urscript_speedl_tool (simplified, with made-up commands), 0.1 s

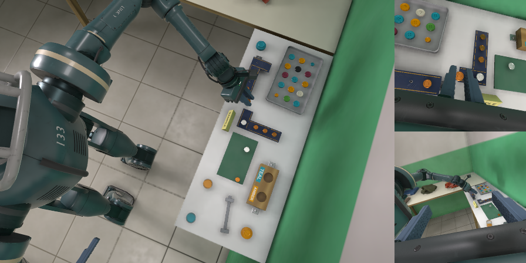R -172 675 -126, 49 8 87, 87 3 -50, 110. L 185 963 338, 59 76 -28, -42 0 -91, 16. Base. Camera 1847, 0 97 23, 100 0 0

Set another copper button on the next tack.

right: speedl(in_tool([0.000, 0.000, 0.000, 0.00, 0.00, 0.00]), a=5)
right: rq_move(0)
left: speedl(in_tool([-0.051, -0.215, -0.006, 0.32, 0.01, -0.38]), a=5)
left: rq_move(255)
set_base([0.000, 0.000, 0.00])
